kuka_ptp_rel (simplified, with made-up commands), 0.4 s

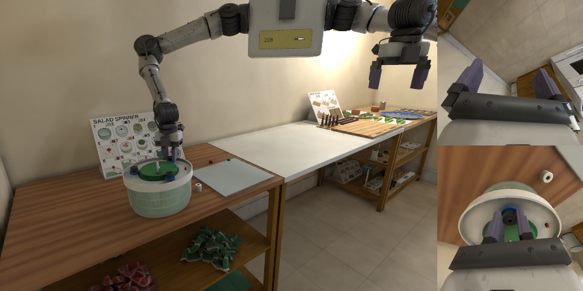R joints 45 67 -95 97 60 -48 41, 349 -432 160, 0 0 -100, -2 100 0, 25. L joints 59 56 -64 119 75 -98 58, 445 270 445, 0 0 -100, 0 100 0, 94. Torso joints 631. Base. Camera 1170 -84 498, -93 -17 -32, -18 98 -1

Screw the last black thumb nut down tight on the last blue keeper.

R: PTP_REL {A1 -2.15, A2 0.14, A3 2.89, A4 -0.11, A5 -0.13, A6 -0.56, A7 17.80}
R: GRIP(0.3)
L: PTP_REL {A1 0.02, A2 -0.06, A3 0.00, A4 -0.04, A5 -0.01, A6 -0.01, A7 0.01}
